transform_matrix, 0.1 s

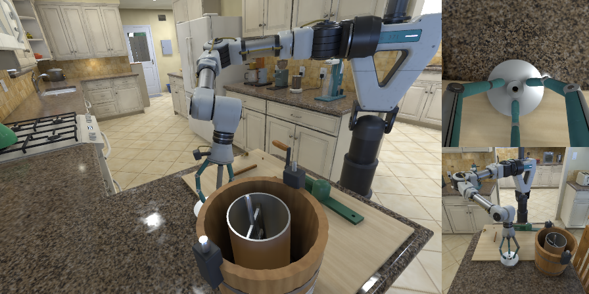R 487 -458 46, 22 -13 -97, -84 -53 -12, 46, tips 0 -29 200, 25 15 199, -25 14 199. Base. Camera 950 -191 497, -81 -39 -43, -41 91 -6
matrix: 0.493 -0.842 0.221 0.487 -0.842 -0.525 -0.125 -0.458 0.221 -0.124 -0.967 0.046; gripper: 0.046; thumb: 0.000 -0.029 0.200; index: 0.025 0.015 0.199; middle: -0.025 0.014 0.199
base: 0.000 0.000 0.000

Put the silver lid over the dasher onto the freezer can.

matrix: 0.492 -0.842 0.222 0.487 -0.841 -0.525 -0.126 -0.458 0.222 -0.124 -0.967 0.046; gripper: 0.036; thumb: 0.000 -0.025 0.200; index: 0.021 0.013 0.199; middle: -0.021 0.012 0.199
